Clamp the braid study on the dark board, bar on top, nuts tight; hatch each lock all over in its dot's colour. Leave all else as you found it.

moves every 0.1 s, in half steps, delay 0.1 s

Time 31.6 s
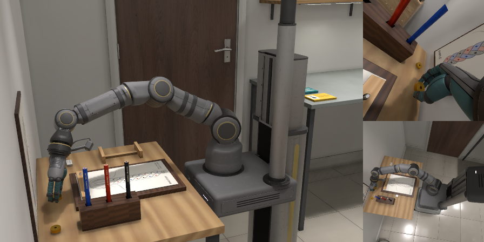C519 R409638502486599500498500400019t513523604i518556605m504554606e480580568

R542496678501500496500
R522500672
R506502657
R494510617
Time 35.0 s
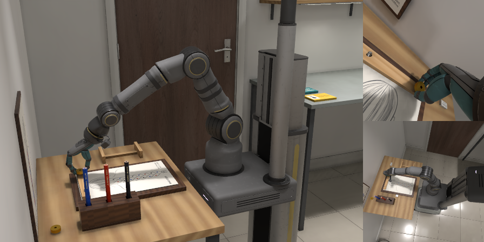C519 R415641544500599510401501489019t511524604i518556605m504554606e508557560

hold
hold
R499498499
Rt503507499i500495499m500497499
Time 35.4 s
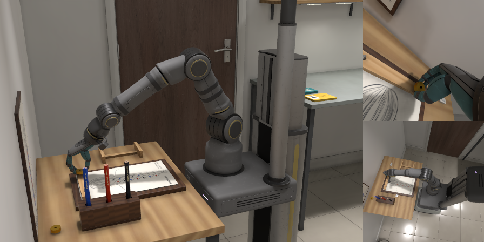C519 R415641544499599512400500498019t512523604i518556605m504554606e509557557

Rt501502500i500499500m500499500
R499496499t500499500i500501500m500501500
R499496501496500499500t500499500i500502500m500502500
R499496510490500499500t500499500i500502500m500502500
R499498533482500499500t500498500i500503500m500503500
R495500545479500499500t500496500i500503500m500504500
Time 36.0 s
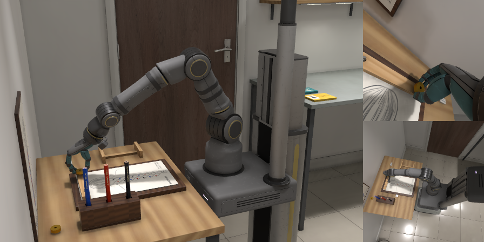C519 R415640544500599510400500498023t512521605i518558606m504556606e509557557

R480500517483498500500t500497500m500504500
R471500472489496500500t501498500
R491500427497494500500t501500500
R520500419499494499500m500501499
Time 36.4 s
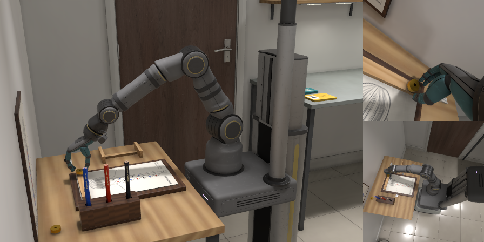C519 R412640547500600501400500497030t512518605i518561606m503560606e507557562

R542500463499492501500t506505500m500500499
R543500531500494500500
R512500585500492500500
R477500589500492500500
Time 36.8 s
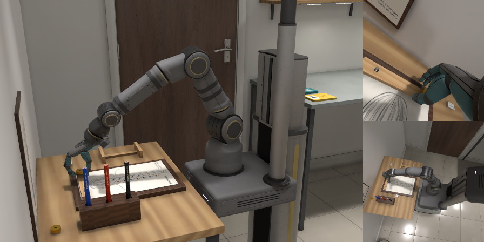C519 R417640540500600500400500493031t513518605i518561606m504561605e509556561

R458502537t499500500m499494499
R459500471500494500500i499496499
R490500418500494500500
R526500413500492500500
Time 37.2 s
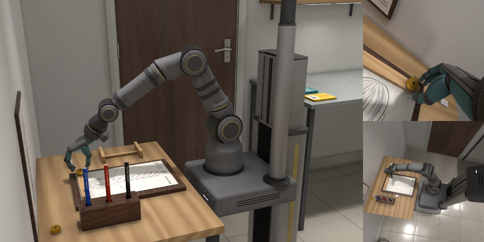C519 R412640548500600500401500490030t513518605i518561605m503560605e506557565

R545500465500492500500t506505500m500501500
R540500533500492500500
R504500585500494500500t501502500
R471500587500494500500
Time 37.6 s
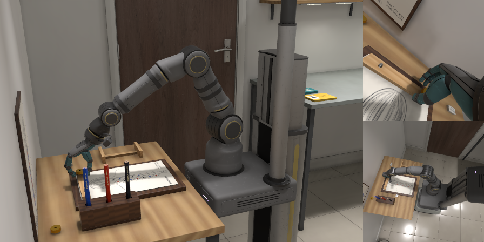C519 R417640540500600500401500485031t513517605i518560605m503561605e509556563

R454502533500494500500m500494499
R461500468499492499500i499496500
R496500418500492500500m500499500
R531500416500492500500
